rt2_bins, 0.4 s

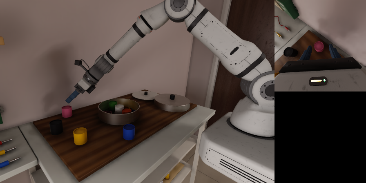R 681 433 102, 44 54 -72, 76 -65 -2, 60. Camera -18 667 357, 70 -65 -30, -67 -74 4

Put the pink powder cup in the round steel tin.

0 136 145 122 132 124 143 116
